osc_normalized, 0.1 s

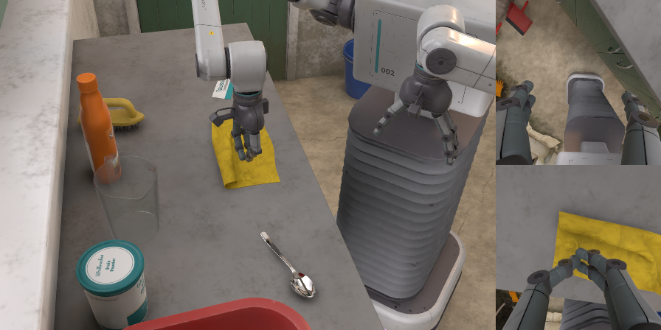R 535 -222 55, -1 -1 -100, -50 -87 1, 0, tips 0 -5 145, 12 4 147, -12 4 147. L 437 105 163, 0 0 -100, 0 -100 0, 126, tips 0 75 145, 12 -74 147, -12 -74 147. Camera 1332 312 843, -63 -42 -65, -55 83 -1

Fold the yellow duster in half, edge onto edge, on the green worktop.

[0.011, 0.000, -0.007, 0.000, 0.000, -0.062, 0.82, 0.000, -0.066, 0.003, 0.000, 0.059, 0.001, 0.000, 0.059, 0.006, 0.000, 0.000, 0.000, 0.000, 0.000, 0.000, -1.00, 0.000, 0.000, 0.000, 0.000, 0.000, 0.000, 0.000, 0.000, 0.000]
